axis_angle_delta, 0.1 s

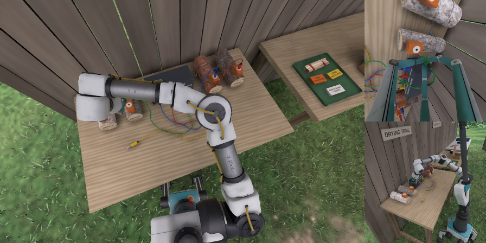R 645 216 204, 58 -3 -82, 82 -4 58, 13, tips 0 -10 198, 13 6 199, -13 5 200. Base. Camera 241 -10 846, 35 -5 -93, -15 -99 0

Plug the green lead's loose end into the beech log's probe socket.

position: 0.0 0.1 -0.1; rotation: -0.52 0.85 0.00 0.4; gripper: 0.0; thumb: 0.0 0.3 -0.1; index: -0.9 -0.3 -0.3; middle: 0.9 -0.3 -0.3
base: 0.0 0.0 0.0
